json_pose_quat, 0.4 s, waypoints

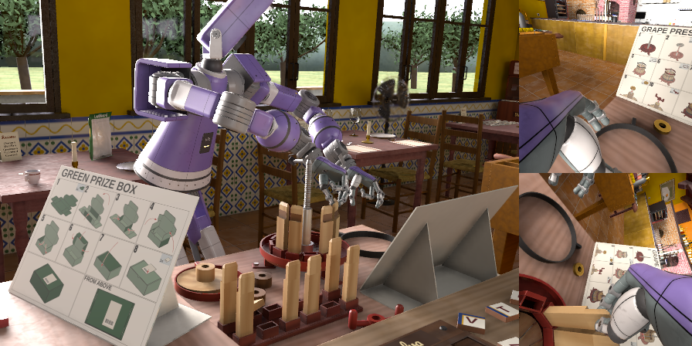R 526 24 198, 39 -41 -82, 70 71 -2, 2, tips 15 36 124, 22 54 125, 7 53 125, -10 33 67. L 502 298 134, 29 -50 -82, -87 -50 0, 68, tips 15 -5 125, 24 -88 125, 6 -88 125, -10 -41 65. Base. Camera 1192 -1328 616, -56 80 -22, 82 58 3
{"right": {"position": [0.526, 0.024, 0.198], "rotation": [0.271, 0.358, 0.885, -0.121], "gripper": 0.002, "thumb": [0.015, 0.036, 0.124], "index": [0.022, 0.054, 0.125], "middle": [0.007, 0.053, 0.125], "ring": [-0.010, 0.033, 0.067]}, "left": {"position": [0.502, 0.298, 0.134], "rotation": [0.152, 0.825, -0.477, 0.262], "gripper": 0.068, "thumb": [0.015, -0.005, 0.125], "index": [0.024, -0.088, 0.125], "middle": [0.006, -0.088, 0.125], "ring": [-0.010, -0.041, 0.065]}, "base": [0.000, 0.000, 0.000]}

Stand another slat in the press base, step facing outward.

{"right": {"position": [0.526, 0.024, 0.200], "rotation": [0.270, 0.358, 0.885, -0.122], "gripper": 0.005, "thumb": [0.016, 0.035, 0.124], "index": [0.022, 0.056, 0.125], "middle": [0.007, 0.054, 0.125], "ring": [-0.010, 0.033, 0.066]}, "left": {"position": [0.502, 0.298, 0.133], "middle": [0.006, -0.089, 0.125]}}
